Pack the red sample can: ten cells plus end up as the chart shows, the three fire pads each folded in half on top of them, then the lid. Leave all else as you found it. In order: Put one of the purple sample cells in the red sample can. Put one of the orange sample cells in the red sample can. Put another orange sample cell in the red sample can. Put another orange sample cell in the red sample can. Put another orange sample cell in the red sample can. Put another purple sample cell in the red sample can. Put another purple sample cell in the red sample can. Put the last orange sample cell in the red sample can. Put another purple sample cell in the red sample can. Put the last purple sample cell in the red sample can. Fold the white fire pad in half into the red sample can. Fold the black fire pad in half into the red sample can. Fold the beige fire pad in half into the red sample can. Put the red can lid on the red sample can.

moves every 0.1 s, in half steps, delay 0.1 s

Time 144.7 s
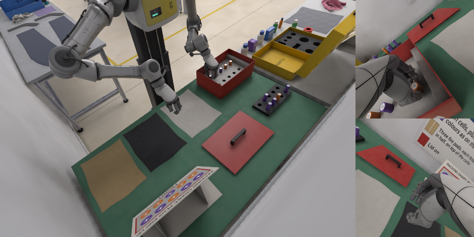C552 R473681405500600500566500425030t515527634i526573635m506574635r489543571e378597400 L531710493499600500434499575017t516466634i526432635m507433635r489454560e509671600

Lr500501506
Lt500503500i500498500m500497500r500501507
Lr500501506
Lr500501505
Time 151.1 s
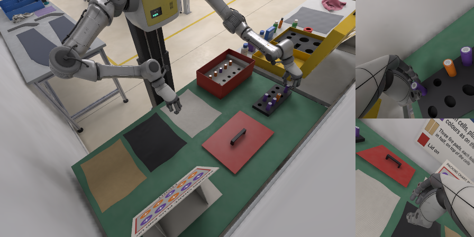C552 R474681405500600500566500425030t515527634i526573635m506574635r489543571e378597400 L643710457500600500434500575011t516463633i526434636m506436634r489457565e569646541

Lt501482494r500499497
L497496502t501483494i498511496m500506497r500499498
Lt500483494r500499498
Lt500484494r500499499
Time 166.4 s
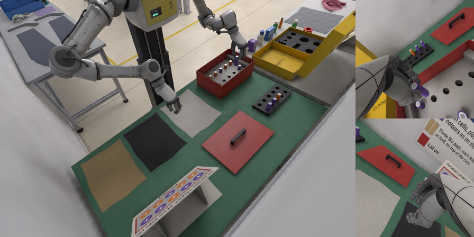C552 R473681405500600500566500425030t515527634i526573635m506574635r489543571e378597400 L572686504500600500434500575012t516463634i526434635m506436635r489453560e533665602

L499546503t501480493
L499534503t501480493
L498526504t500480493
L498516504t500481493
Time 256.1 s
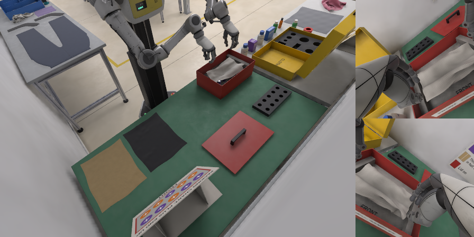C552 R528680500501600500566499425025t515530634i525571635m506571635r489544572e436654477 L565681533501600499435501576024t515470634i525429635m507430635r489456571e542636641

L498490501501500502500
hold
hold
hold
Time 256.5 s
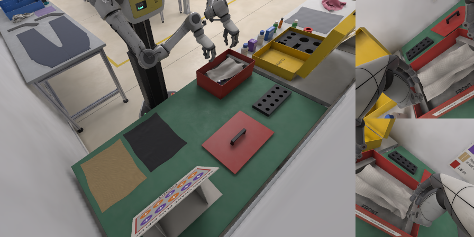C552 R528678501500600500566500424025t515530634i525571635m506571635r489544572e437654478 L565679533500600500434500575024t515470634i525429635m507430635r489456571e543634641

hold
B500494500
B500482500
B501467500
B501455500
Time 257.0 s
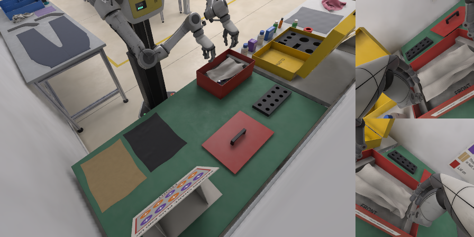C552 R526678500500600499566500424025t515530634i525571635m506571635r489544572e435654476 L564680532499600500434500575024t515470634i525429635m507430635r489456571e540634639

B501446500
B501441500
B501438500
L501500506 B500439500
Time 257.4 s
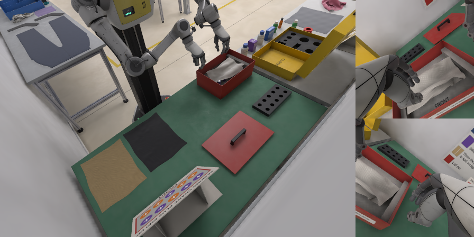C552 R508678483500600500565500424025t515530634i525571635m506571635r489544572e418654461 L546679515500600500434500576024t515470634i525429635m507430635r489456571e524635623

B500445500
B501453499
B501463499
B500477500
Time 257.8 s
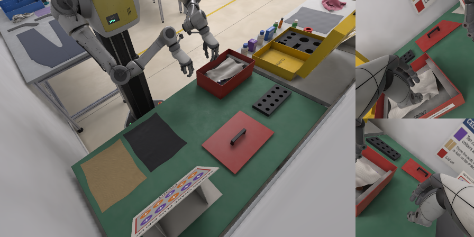C552 R491678468500600500566500424025t515530634i525571635m506571635r489544572e401654445 L528679500500600500435500576024t515470634i525429635m507430635r489456571e506634608

B500491500
hold
hold
R499498503
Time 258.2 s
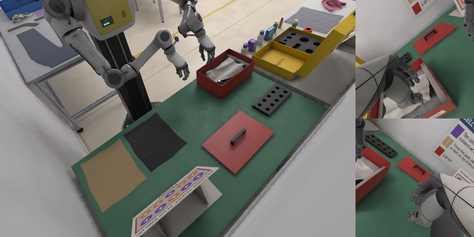C552 R487678464500600500565500424025t515530634i525571635m506571635r489544572e396654441 L524679496500600500435500576024t515470634i525429635m507430635r489456571e502634604

hold
hold
hold
hold
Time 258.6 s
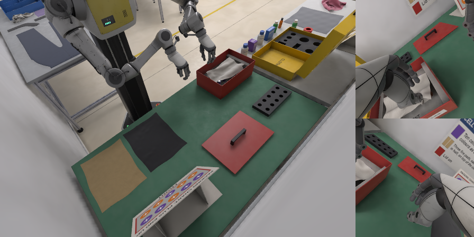C552 R487678464500600500565500424025t515530634i525571635m506571635r489544572e396654441 L524679496500600500435500576024t515470634i525429635m507430635r489456571e502634604

hold
hold
R491498492t500498500i500502500m500502500 L491498492t500502500i500497500m500497500
R483500482t499495500i500505500m500506500 L485498481t499506500i500494500m500494500
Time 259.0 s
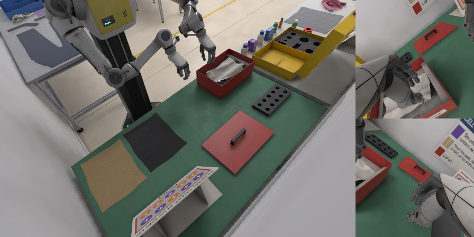C552 R487678464500600500565500424025t515530634i525571635m506571635r489544572e396654441 L525679497500600500435500576024t515470634i525429635m507430635r489456571e502634604

R475500468t499491500i500509500m500509500 L475500468t499509500i500491500m500491500
R466502457t498490500i500510500m500510500 L468502456t498510500i500490500m500489500
R457504444t498489500i500511500m500511500 L457502441t498511500i500489500m500489500
R447506431t498489500i500511500m500511500e443502452 L449502430t498511500i500489500m500489500
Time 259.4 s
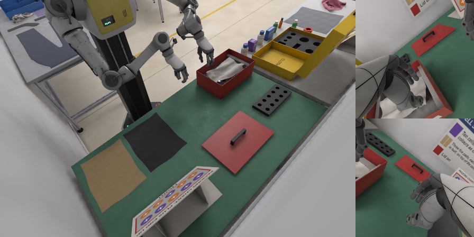C552 R483678458500600500566500425041t514522634i525580635m506580635r489544572e391655437 L520680490500600500435500576041t514478634i525420635m507420635r489456571e502639598

R439506417t498489499i500511500m500511500e431498443 L441504416t498511500i500489500m500489500
R433506411500502500500t498489499i500511500m500511500e421496446 L436506408500502500500t498511500i500489500m500489500
R432510408t498489500i500511500m500511500e416494449 L433508407t498511500i500489500m500489500
R433514411t499492500i500508500e413490453 L432512410i500492500m500492500
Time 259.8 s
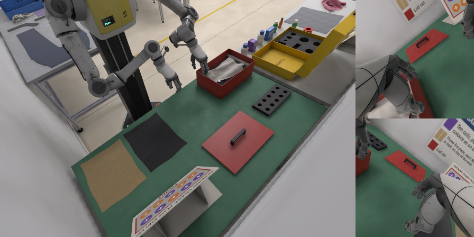C552 R469680439501600500565500424072t511507634i526595635m507596635r489544572e371655424 L507681470500600500435500576072t511493634i525405635m507404635r489456571e500652573

R433518414e412488458 L433518411
R432520412e409484462 L433522411
R432526412t500499500e410480466 L433524414
R433526414500502500500e413478472 L433524414499502498500
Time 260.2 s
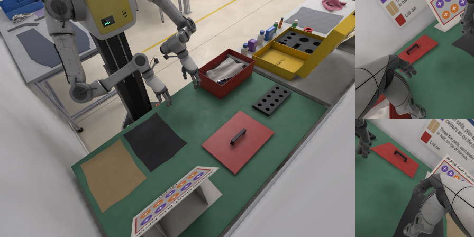C552 R455685420500600500565500424084t510501634i526601635m507601635r489544572e352652416 L493686451500600501435499576084t510499634i525399635m507398635r489456571e493658552

R433528414e415476477 L433526414
R433528414e419472479 L433526414
R433526414e423470482 L434526416
R434526416e429468485 L434528416498502501500
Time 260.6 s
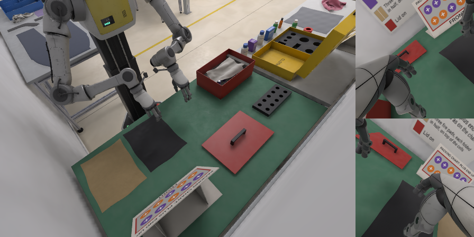C552 R443690403500600500564500423085t510500634i526601635m507601635r489544572e338648412 L481691434500600501436500576084t510499634i525399635m507398635r489456571e486660537

R434528416e436468488 L434528416
R435528417499502498500e441468490 L436528416
R437538421 L438536420
R442548427 L445548428
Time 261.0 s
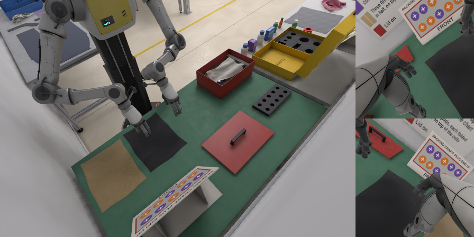C552 R427698382500600500564500423085t510500634i526601635m507601635r489544572e320639409 L465698413500600501436499577084t510499634i525398635m507398635r489456571e472659515

R458564446 L459564448
R474572466 L474574466e466494469
R489568488498502501500 L490572487
R497558499 L499560498
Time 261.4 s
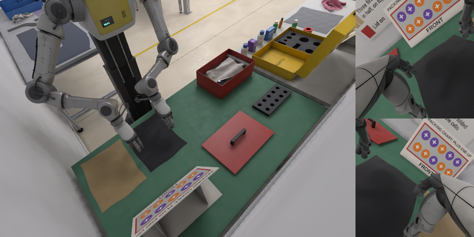C552 R418712371500600501564500423085t510500634i526601635m507601635r489544572e318642412 L457712402501600501436499577084t510499634i525398635m507398635r489456571e464658507

R500542504 L502542503
R500526504 L503526505
R500512504 L500512504
L500504504
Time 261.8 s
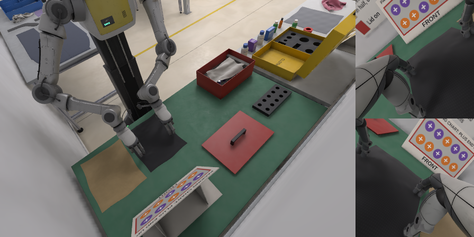C552 R418720371500600500563500423085t510500634i526601635m507601635r489544572e320645414 L457720402500600500436500577084t510499634i525398635m507398635r489456571e462659507

hold
R501496502
hold
hold
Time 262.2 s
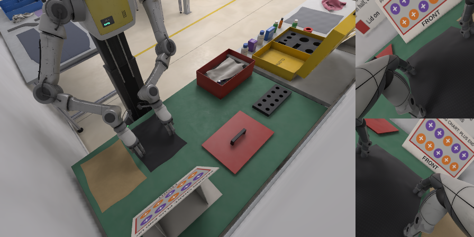C552 R418720371500600500563500423085t510500634i526601635m507601635r489544572e320646415 L457721402500600500436500577084t510499634i525398635m507398635r489456571e462659508

R502498503 L502498503500502500500
hold
R502496503 L502498503
hold
hold
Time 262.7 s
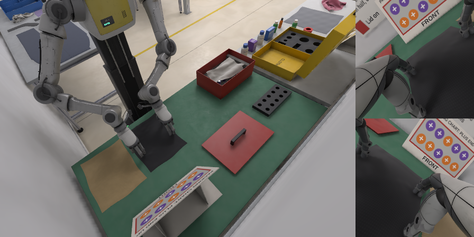C552 R419720371500600500563500423085t510500634i526601635m507601635r489544572e320646415 L457721402500600500437500578084t510499634i525398635m507398635r489456571e462659508

hold
R499502503 L500502504
R499506503 L500504504
R501508502 L501506502
R501508502 L501506502
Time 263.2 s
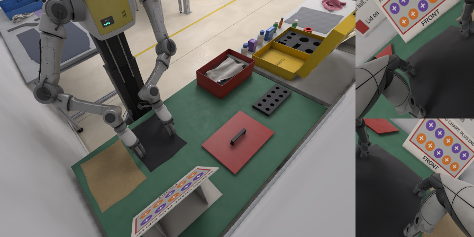C552 R419721371500600500563500423085t510500634i526601635m507601635r489544572e320646415 L457722402500600500437500578084t510499634i525398635m507398635r489456571e462659508

R502506503e507498496 L499506503
R500506504 L499506503
hold
hold
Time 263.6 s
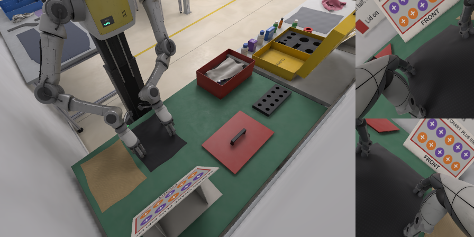C552 R419723371500600500563500423085t510500634i526601635m507601635r489544572e321646415 L457723402500600500437500578084t510499634i525398635m506398635r489456571e462659508

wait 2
Lt500500499m501500501
Rt501503500i500496500m500496500 Lt500498500i500504500m500504501
Rt501507500i500493500m500493500 Lt501495500i500508500m500508501
Rt502509500i500490500m500490500 Lt501492500i500510500m500511500
Rt502511500i500490500m500488500 Lt502489500i500511500m500512500
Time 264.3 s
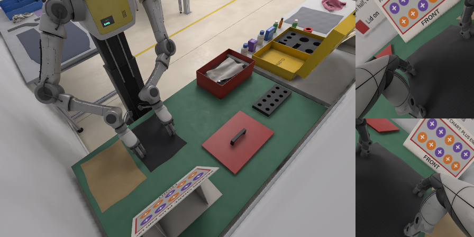C552 R419723371500600500563499423077t511505634i525596635m507600635r489544572e321646415 L457723402501600499437501578078t511497634i525404635m506400635r489456571e462659508

R499500503t502511500i500489500m500488500 Lt502489500i500511500m501500500
Rt502511500i500489500m500488500 Lt502488500i500511500m500498500
Rt502510500i500489500m500488500 Lt502489500i500511500
Rt502510500i500495500m500488500 Lt502489500i500505500
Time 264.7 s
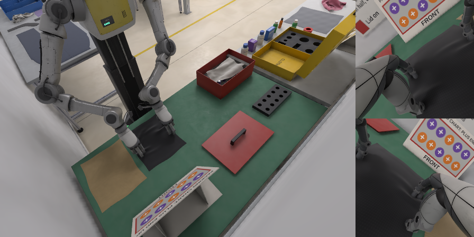C552 R419723371500600500563499423056t513515634i526584635m507590635r489544572e321646415 L457723402501600500437501578065t512489634i526414635m507401635r489456571e462659508

Rt500499500i500499500m500493500 Lt502490501i500500499
Rt500504499i500497499m500497499r500500499 Lt500498500i500503500m500504501
Rt500510499i500493499m500495499r500500497 Lt500493499i499507499m500508500r500500497
Rt501514498i499491499m500494498 Lt500488497i499509499m500511499
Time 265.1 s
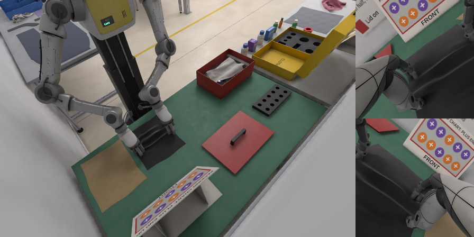C552 R419723371500600500563499423044t514520634i526579635m507582635r489544571e321646415 L457723402500600500437500578057t513481635i526416635m507400635r489456571e462659508

Rt501513498i499493499m500493499r500500497 Lt500488498m500511499r500500497
Rt500511498i499494499m500494499r500500497 Lt500489498i500506499m500510499r500500497
Rt500507499m500495500r500500497 Lt500493499i500506500m500509500r500500497
Rt499501500i500498500m500497500r500500497 Lt499494499i500506500m500508500r500500497
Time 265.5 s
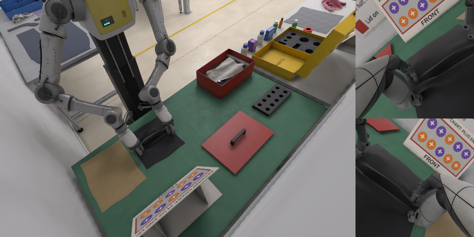C552 R419723371500600500563500423023t516534632i525569634m507576634r489544567e321646415 L457723402500600500437500578039t515471632i525423634m507408634r489456568e462659508

Rt499497501i501499501r500501497 Lt499495499i500507499m500507500r500499497
Rt499496501r500501497 Lt499495499i500508499m500506500r500499497
Rt499496501m500499501 Lt499496500i500508499m500505500r500499497
Rt499497501r500500501 Lt499496500i500505500m500506500r500499497
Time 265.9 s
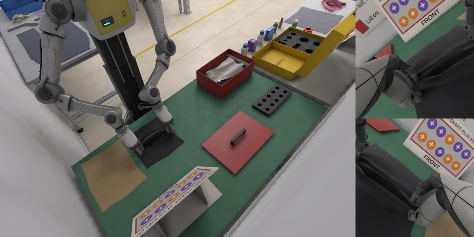C552 R419723371500600500563500423021t516533633i525567634m507574634r489545564e321646415 L457723402500600500437501578026t516464631i525429634m507414634r489456563e462659508

Rr500500503 Lt499498500
Rr500500504 Lt499501500r500499499
Lt499503501i500500501m500505500
Rr500499502 Lt498505502i500499501m500504500r500499501
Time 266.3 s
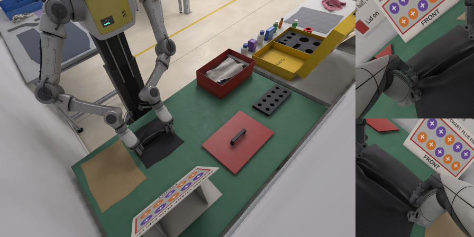C552 R419723371500600500563500423022t515531633i525567635m507573635r489545566e321646415 L457723402501600500437501578021t517462632i525434634m507415635r489454561e462659508

Rt499498500r500499502 Lt499505501i500498500r500500502
Lt499504501i500498500r500501503
Rr500500502 Lr500502504
Lt499502501r500501504
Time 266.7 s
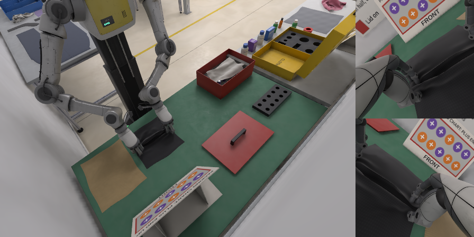C552 R419723371500600500563500423023t515530633i525567635m507573635r489544568e321646415 L457723402501600500437501578026t516467633i525433634m507415635r489454562e462659508

Rt500499501i500501501 Lr500501504
Rt500503500i500499500m500498500 Lt500499500i500501500m500505500
Rt500508499i499496499m500496499r500500498 Lt500494498i500504499m500507499r500500499
Rt501513497i499493498m499493498r500500497 Lt500490497i500506499m500510499r500500497
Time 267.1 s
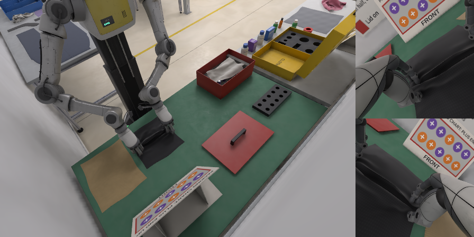C552 R419723371500600500563500423023t515531634i525566635m507573635r489544569e321646415 L457723402501600500437501578026t516467633i525433635m507415635r489456567e462659508

Rt501512497 Lt500491497
Rt500509497i500496499m500495498r500500497 Lt500494498r500499497
Rt500505498i500497499m500496499r500500497 Lt499497499m500506499r500499497
Rt499505499i500497500 Lt499497500i499502500m500506499
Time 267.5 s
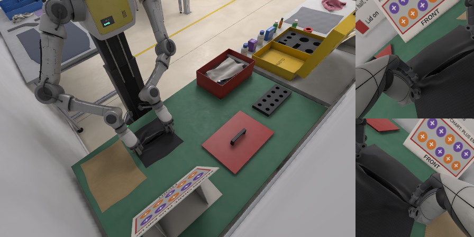C552 R419723371500600500563500423007t517541632i525561634m506568633r489544566e321646415 L457723402501600500437501578012t517458631i525438634m507420634r489456564e462659508

Rt499504499r500501497 L498502505t499498500r500499498
Rt499505499i500497500m500497500r500501497 Lt499498500r500499498
Rt500506498i499496499m500496499 Lt499497499i500504499m500504500
Rt500506498r500501498 Lt499497499r500499499
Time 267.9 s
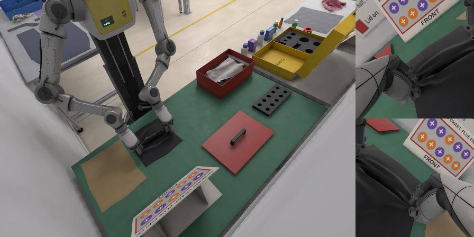C552 R419723371500600500563500423005t517541632i525560634m507566633r489545562e321646415 L457723402500600500437500578008t518456631i525438634m507425634r489454561e462659508

Rt500506498i499495499m500496499 Lt499497499
Rt500506498r500502499 Lt499496499i499504499m499503499
Rt500507498 Lt499496499
Rt500507498i500495498m500496499 Lt499496499i499505499
Rt500508498 Lt499496499m500502500
Rt500508498 Lt499496499
Rt500508498 L500502504t499495499i500505498
Rt500508498i499495499m499496499 Lt500495499i500506499m500502500
Rt500508498 Lt500495498i499506498
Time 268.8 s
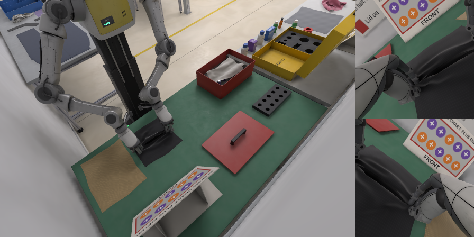C552 R419723371500600500563500423003t517542633i525559635m507563634r489547560e321646415 L457723402500600500437500578004t518455632i525440635m506429634r489453560e462659508

Rt500508497i499494498 Lt500494498m500503499
Rt500509497i499494498m500495498 Lt500493498i499506498
R499500503t500509497 L500500504t500493498
R499496503t500509497 L500498504t500494498m500502500
R499494503t500509497 L499494503t500494498i499507498
R499490503t500509497i498494498 L499490503t500494498
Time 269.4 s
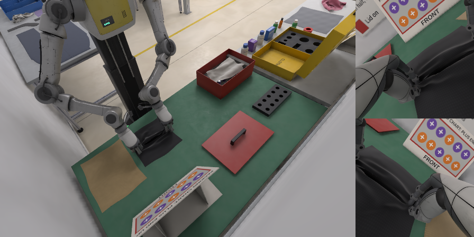C552 R419723371500600500563500423002t517542633i526558635m507563634r489547560e321646415 L457723402500600500437500578002t518455632i526440635m506431633r489453560e462659508

R499486503t500509497 L499486503t500493498m500502500
R499482503t500509497 L499484503t500493498
R502482503t500509497i499494498 L499484503t500492498i498507498
R502482503t500509497 L502484503t500492498m500501500
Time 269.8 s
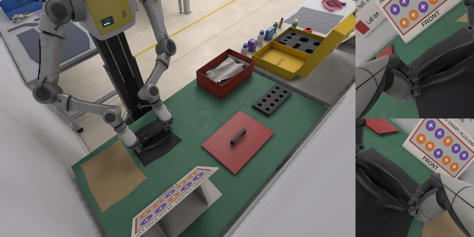C552 R419720371500600500563500423001t517542633i525558635m507562634r489547560e320645414 L457720402500600500437500578001t518454632i526441635m506433633r489453560e462659508

R502484503t500509497 L502484503t500492497i498508497m500501500
R501484502t500510497i499494498m500496499 L501484502t500491497i498509497m500502500
R501482502t500510497 L499484503t500491497
R499482503t500510497 L499484503t500491497
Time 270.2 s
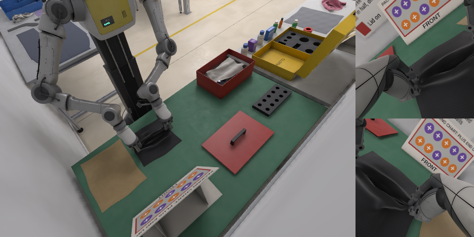C552 R419716371500600500563500423001t517542633i525558635m507562634r489547560e319644413 L457717402500600500437500578000t518454633i525440636m506435633r489453560e463659508

R499484503t501510496i499493497m499495498 L499484503t500490497i498510497
R499484503t501511496 L499482503t501490497m500501500e508492493
R502482503t501511496 L499484503t501490496
R502482503t501511497i498493498 L501484502t501489496i498511497m500502500
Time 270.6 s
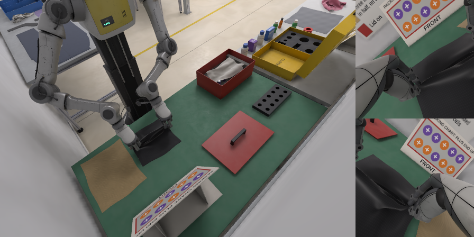C552 R419714371500600500563500422001t517542633i526557635m506561634r489547560e319643412 L457714402500600500437500578000t518455633i525441636m506436633r489453560e464658508

R502484503t501511496 L501484502t501489496
R499486503t501511496 L499486503t501489496i498511496
R499488503t501511496 L499488503t501488496i498511496
R499490503t501511496 L499490503t501487496
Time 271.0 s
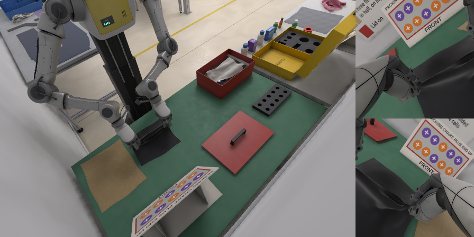C552 R419711372500600500563500423000t517542633i526557636m506561634r489547560e318641411 L457711402500600500437500578000t518455633i526442637m506437633r489453560e465658508

R501492502t501511496 Lt501488496m500501499
Rt501511496 L499496503t501488495m500502499
Rt501511496 Lt501488495i496512496
Rt501511496 Lt501488496
Rt501511496 Lt501488496
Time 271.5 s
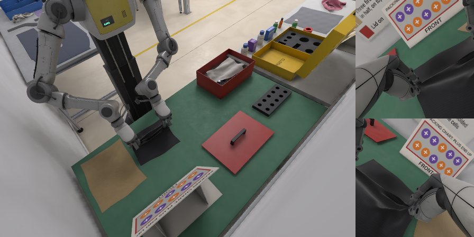C552 R419710371500600500563500423000t517542633i526557636m506561634r489547560e318641411 L457710402500600500437500578000t518455634i526442637m506438633r489453560e465658508

Rt501511496 Lt501487495
Rt501511496 Lt501487495
R499494503t501511496 L501496502t501487495
R499490503t501511496 L501490502t501487495
R499484503t501511496 L499484503t501487495
R500478504t501511496 L500478504t501487495
